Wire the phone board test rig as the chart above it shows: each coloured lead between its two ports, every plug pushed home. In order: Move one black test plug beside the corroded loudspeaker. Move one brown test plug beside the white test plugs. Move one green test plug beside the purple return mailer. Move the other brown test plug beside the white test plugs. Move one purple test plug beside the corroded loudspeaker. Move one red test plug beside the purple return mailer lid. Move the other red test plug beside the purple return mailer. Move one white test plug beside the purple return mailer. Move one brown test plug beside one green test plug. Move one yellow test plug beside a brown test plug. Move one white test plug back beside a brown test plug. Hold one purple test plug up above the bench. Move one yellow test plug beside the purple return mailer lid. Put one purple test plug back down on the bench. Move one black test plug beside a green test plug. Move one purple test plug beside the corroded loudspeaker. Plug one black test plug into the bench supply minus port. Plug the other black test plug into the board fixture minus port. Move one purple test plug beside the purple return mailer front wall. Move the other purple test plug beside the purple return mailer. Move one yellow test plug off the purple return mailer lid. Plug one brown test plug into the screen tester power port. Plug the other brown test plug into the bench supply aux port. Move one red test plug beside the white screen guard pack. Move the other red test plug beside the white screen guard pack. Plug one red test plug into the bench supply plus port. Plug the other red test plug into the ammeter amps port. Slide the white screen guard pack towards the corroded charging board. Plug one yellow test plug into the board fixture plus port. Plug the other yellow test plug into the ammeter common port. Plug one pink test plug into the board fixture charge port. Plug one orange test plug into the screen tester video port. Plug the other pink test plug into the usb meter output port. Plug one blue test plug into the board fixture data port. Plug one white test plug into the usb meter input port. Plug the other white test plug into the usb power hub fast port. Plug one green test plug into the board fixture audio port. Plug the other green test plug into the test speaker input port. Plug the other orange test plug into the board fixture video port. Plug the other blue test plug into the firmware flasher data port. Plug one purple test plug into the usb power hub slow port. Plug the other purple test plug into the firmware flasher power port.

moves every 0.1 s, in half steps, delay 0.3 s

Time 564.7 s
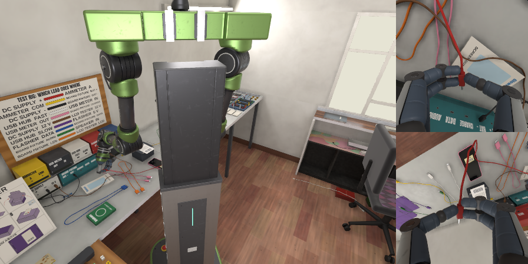C530 R459671552476595519419491441004t500486628i512507631m488507631e524644487 L360727511495600506471504404005t500511627i512489630m488489631e421644463

R660486512513560512500 L561382587496582498500
R646488513513556512500 L561382589496584499500
R618490509513546508500 L559382590496584499500
R588494507509534505500 L559382590496584499500
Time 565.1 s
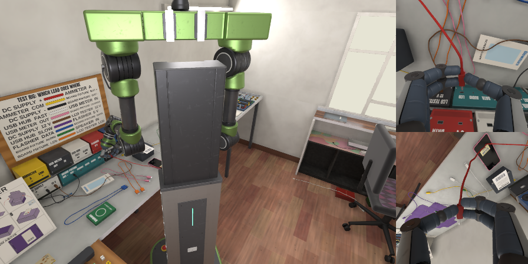C530 R486669555476592533405485472004t500486628i512507631m488507631e539645477 L368709524498600505435502424005t500511627i512489630m488489631e425645461

R552496503506520501500 L559382588496582499500
L557386586496580499500
L554394580498574502500
L547406571498566502500
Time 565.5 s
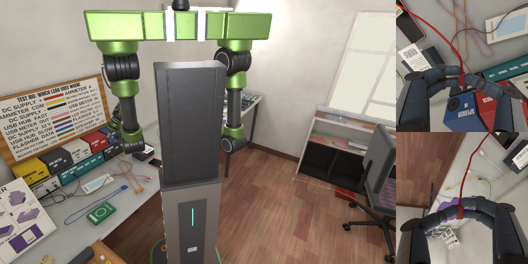C530 R504667557481588543402481495003t500486628i512507631m488507631e546644467 L378690538500600502408501462005t500511627i512489630m488489631e426645463

L538426553500552500500
L527446538500538500500
L516470520500522500500
L509484509
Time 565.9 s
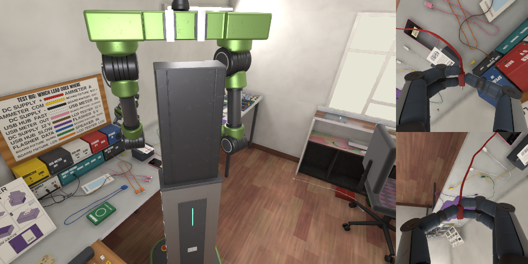C530 R506667557482588544402482498003t500486628i512507631m488507631e547644466 L386673551500600500400500502005t500511627i512489630m488489631e425644470

hold
hold
hold
hold
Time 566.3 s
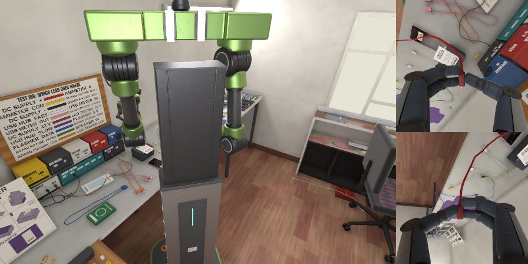C530 R506667557483588544402482498003t500486628i512507631m488507631e547644466 L389668555500600500401500515005t500511627i512489630m488489631e425643474

hold
L501500496
L499500496
hold
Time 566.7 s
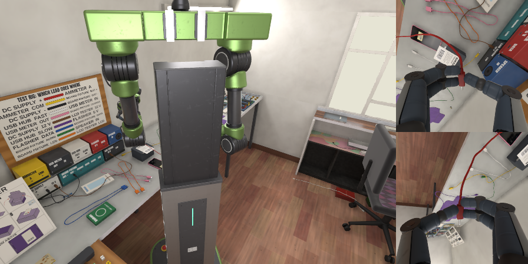C530 R506667557483588544402482498003t500486628i512507631m488507631e547644466 L389668555500600500401500515005t500511627i512489630m488489631e425643474

hold
hold
hold
hold
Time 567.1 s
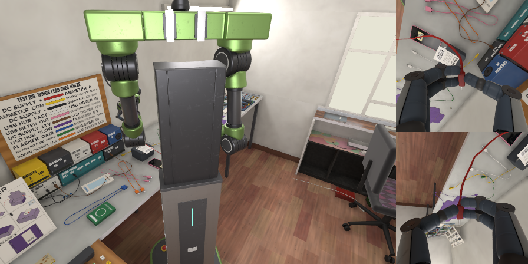C530 R506667557483588544402482497003t500486628i512507631m488507631e547644466 L389668555500600500401500515005t500511627i512489630m488489631e425643474

B500500505
B499501516
B499503529
B499504541
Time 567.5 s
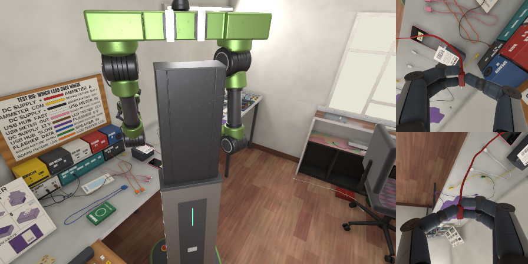C530 R506667557483588544402482497003t500486628i512507631m488507631e547644466 L389668555500600500401500515005t500511627i512489630m488489631e425643474

B498504551
B497505561
B497506569
B497506574
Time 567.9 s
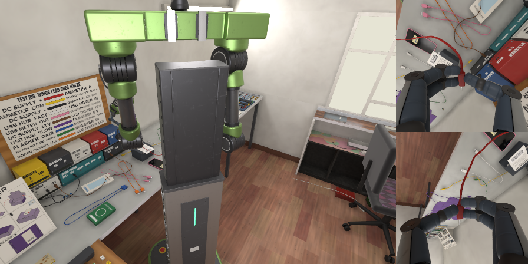C530 R497668557479588543402482490003t500486628i512507631m488507631e544644470 L381668547500600500400500507005t500511627i512489630m488489631e422643469

B497506578
B497506579
B497506578
B497506575
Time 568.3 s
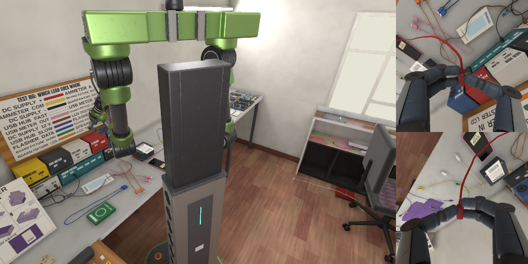C530 R470667554470588537407482469003t500486628i512507631m488507631e537644478 L358668518500600500401500485005t500511627i512489630m488489631e418643453

B497506571
B497505564
R502498498500500502500 B498504555
B498504544
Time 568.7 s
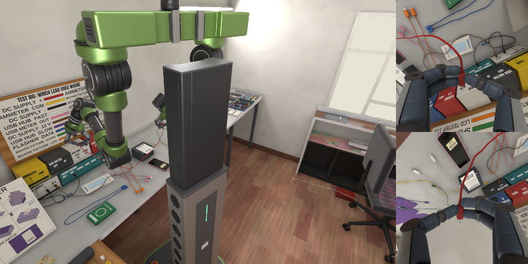C530 R447667547463588531415482451003t500486628i512507631m488507631e526644487 L345668489500600500406500465005t500511627i512489630m488489631e416643435

B499503533
B499502520
B501500510
B506500512
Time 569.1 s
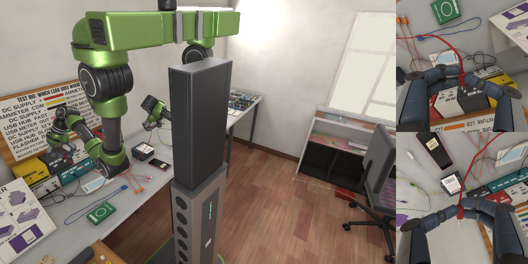C530 R428667536458588524425481436003t500486628i512507631m488507631e518644491 L338668461500600500414500449005t500511627i512489630m488489631e417643422

B515501527
B524503544
B531504557
R490502501 B534504564
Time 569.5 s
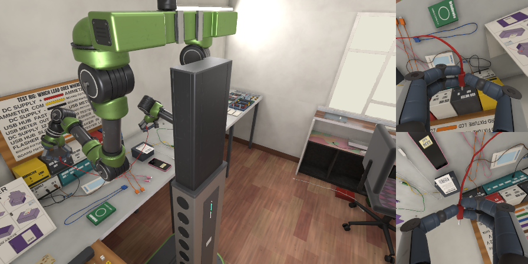C530 R423667534457588522428481433003t500486628i512507631m488507631e514644493 L336667455500600500416500445005t500511627i512489630m488489631e417643419

B534504564
B531504557
B524503544
B514501527
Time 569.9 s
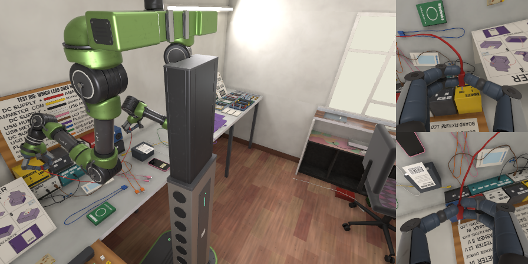C530 R395668529454588514440481422003t500486628i512507631m488507631e495644502 L323668437500600500427500432005t500511627i512489630m488489631e410643415

hold
hold
hold
hold
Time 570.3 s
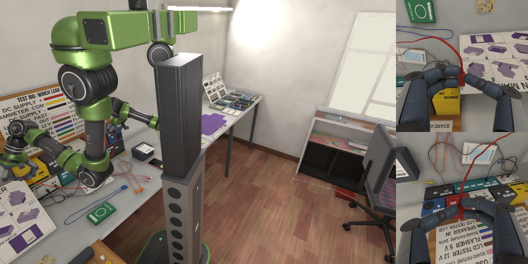C530 R378668523453588509449481416003t500486628i512507631m488507631e478644508 L316668423500600500435500424005t500511627i512489630m488489631e406643410

hold
hold
hold
hold
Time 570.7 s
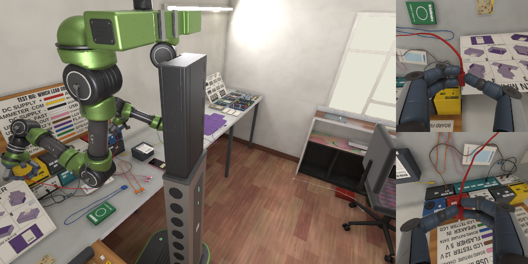C530 R380667523453588509449481416003t500486628i512507631m488507631e478644508 L318667423500600500435500424005t500511627i512489630m488489631e406643410

hold
hold
hold
hold
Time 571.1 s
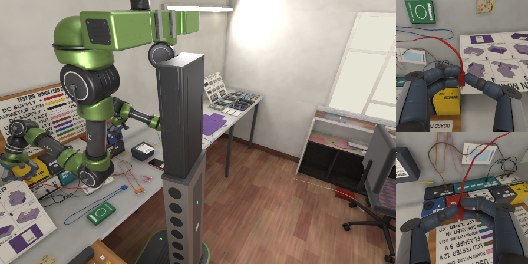C530 R379667523453588509449481416003t500486628i512507631m488507631e478644508 L317668423500600500434500424005t500511627i512489630m488489631e405643410

hold
R506492515501498496500 L502502516502500500500
R512482532503496494500 L505506537504500501500
R519470557505494489500 L509510568508500501500
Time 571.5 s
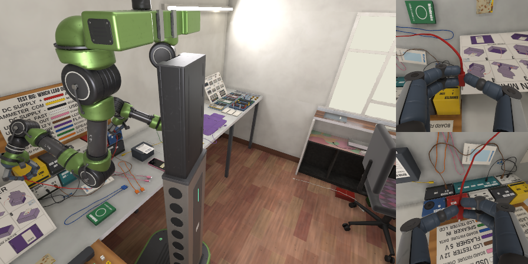C530 R379667523453588509449481416003t500486628i512507631m488507631e478644508 L317668423500600500434500424005t500511627i512489630m488489631e405643410

R523464572508494487500 L510516594510500501500
R521466571506494487500 L513522619512500502500
R517472559505496489500 L511524633514500500500
R511482538 L511524633514500500500
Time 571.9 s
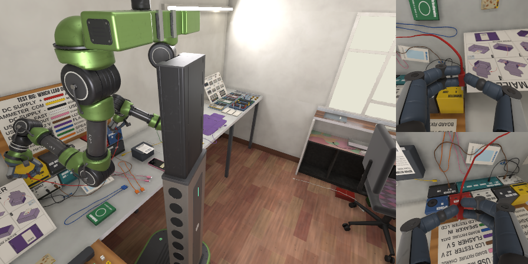C530 R381665529456589509451484414003t500486628i512507631m488507631e477644507 L318669430500600503435502424005t500511627i512489630m488489631e405643411

L512522623514498500500
L512516596512498502500
L509512570
L505506539506500501500
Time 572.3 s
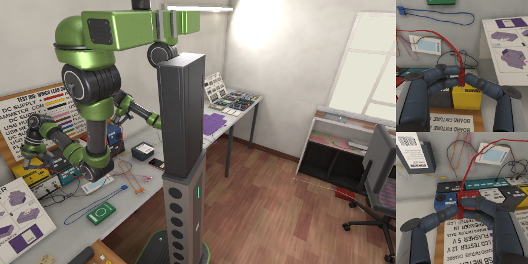C530 R383661538461592510452489413003t500486628i512507631m488507631e474644506 L319673451499600509435507425005t500511627i512489630m488489631e403642416

L504502519
hold
hold
hold
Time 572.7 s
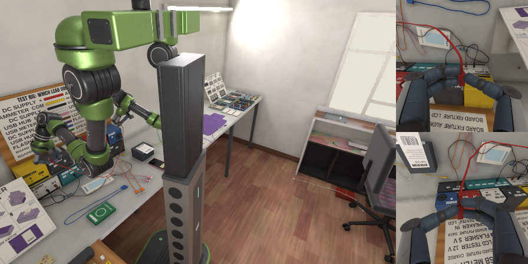C530 R383660538461592511452490413003t500486628i512507631m488507631e474644506 L320675462499599513435509424005t500511627i512489630m488489631e401641420

hold
hold
hold
R502498496
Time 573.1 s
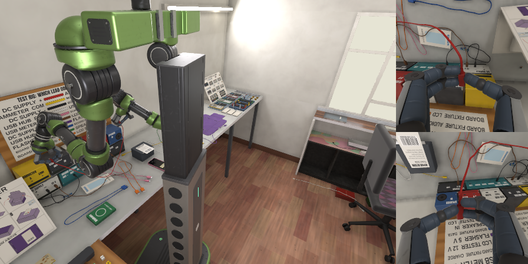C530 R383660538461592511452490413003t500486628i512507631m488507631e474644506 L320675463499599514435510425005t500511627i512489630m488489631e401640420

hold
hold
hold
R502500498
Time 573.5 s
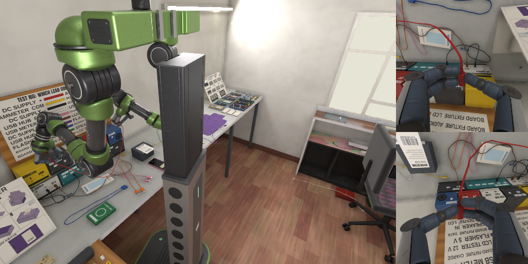C530 R383660538461592511452490413003t500486628i512507631m488507631e474644506 L321675463499599514435510425005t500511627i512489630m488489631e401640420

R502508498e496508499 L502506500e498508502
R502522498e496522499 L502520500e498522502
R502540500e498540500 L502540498e498538502
R500556500e500550500 L500556498e500550500
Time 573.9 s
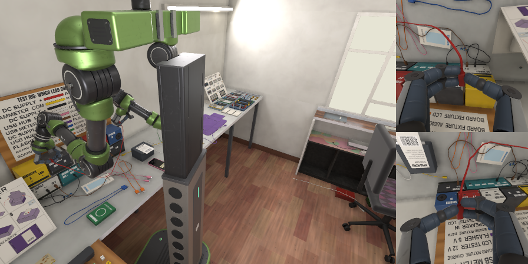C530 R383660538461592511452490413003t500486628i512507631m488507631e474644506 L320675463499599514435510425005t500511627i512489630m488489631e401640420

R500564500e502554500 L500564498e500554500
R502564498e502554500 L502564498e500556500
R502558498e500556500 L502558498e500556500
R502556498e498556500 L502556498e500556500
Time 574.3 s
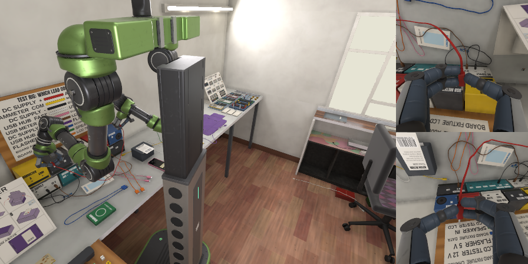C530 R383667538461592511452490413003t500486628i512507631m488507631e474649506 L320682463499599514435510425005t500511627i512489630m488489631e401645420

R502554498e498556500 L502554500e498556502
R502554498e498556500 L502554500e498556502
R502552498e496556499 L502552500e498556502
R502546500e494556501 L502546498e498554502
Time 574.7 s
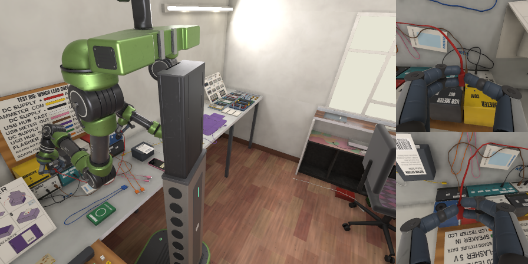C530 R383677538461592511452490413003t500486628i512507631m488507631e474658506 L320692463499599514435510425005t500511627i512489630m488489631e401655420

R502534500e490552501 L502534498e496548503
hold
R502508498
hold
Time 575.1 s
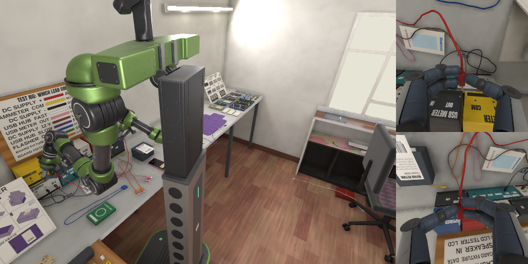C530 R383686538461592511452490413003t500486628i512507631m488507631e474667506 L321701463499599514435510425005t500511627i512489630m488489631e401664420

hold
R501518496501498496500 L490514497
R499536494499498492500 L476528495502500498500
R497562490500498488500 L455552492504500497500
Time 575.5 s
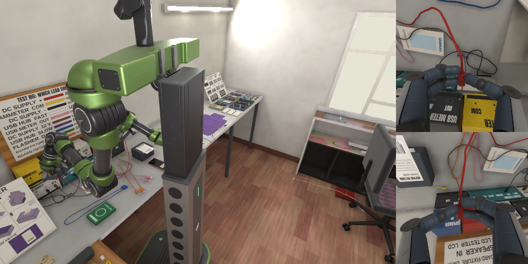C530 R383687538461592511452490413003t500486628i512507631m488507631e473672506 L320702463499599514435510425005t500511627i512489630m488489631e401668420

R496578487500498484500 L437570492506500497500
R496578487500498484500 L421588488507500495500
R495564489500498488500 L413596487507500495500
R499540492499500492500 L416594481506500497500
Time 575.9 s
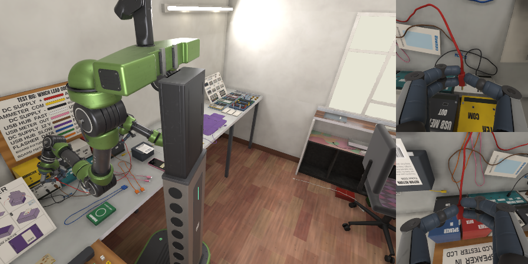C530 R383694537465593510452492413003t500486628i512507631m488507631e473672506 L316707462500599515435512425005t500511627i512489630m488489631e399667421

L424584478
L439568474504500501500
L451554474
L463544475
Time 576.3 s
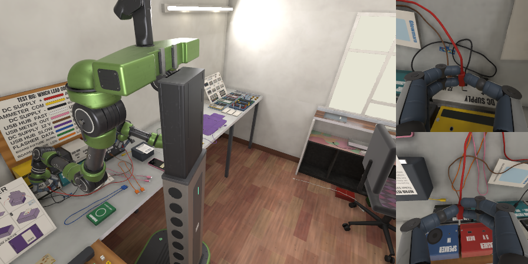C530 R382704536472595510452495412003t500486628i512507631m488507631e473672506 L302723460504598519435517425005t500511627i512489630m488489631e390663423

L471534478
L480522485
hold
hold
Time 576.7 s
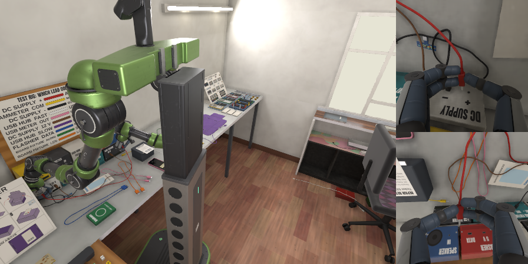C530 R382704535473596510452495412003t500486628i512507631m488507631e473672506 L294732456504598520435518426005t500511627i512489630m488489631e382659423

hold
L502498498
hold
hold
L500496500
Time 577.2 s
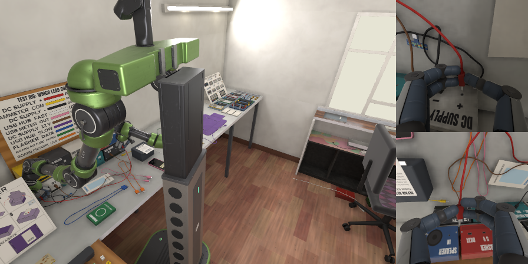C530 R382704535472596510452495412003t500486628i512507631m488507631e473672506 L292734455503598520435517426005t500511627i512489630m488489631e379658423

L498494502
L496492503500502500500
L496494503
L495496505
L495498505
L493498505
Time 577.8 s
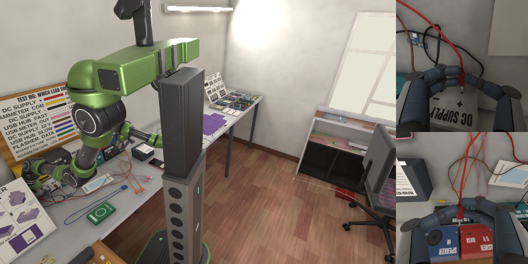C530 R382704535473596510452495412003t500486628i512507631m488507631e472672506 L291733455504598520435517426005t500511627i512489630m488489631e379657423

L491498505
hold
hold
L500498500
